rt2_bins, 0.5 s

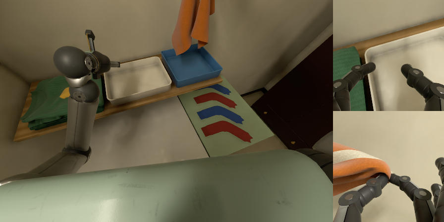R 700 -213 1660, 89 43 -18, 16 8 98, 0, tips 0 -10 145, 23 78 145, 0 7 147, -23 78 145. L 598 202 1323, 81 2 -59, -9 -98 -15, 40, tips 0 29 145, 23 -103 129, 0 -28 146, -23 -103 129. Base. Head -6 59. Camera 130 -8 1652, 51 -6 -86, -11 -99 0

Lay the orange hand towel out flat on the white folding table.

0 125 128 129 128 128 128 255 128 128 128 128 128 128 128 128 128 128 128 128 125 128 129 128 128 128 175 128 128 128 128 128 128 128 128 128 128 128 128 54 114 143 128 128
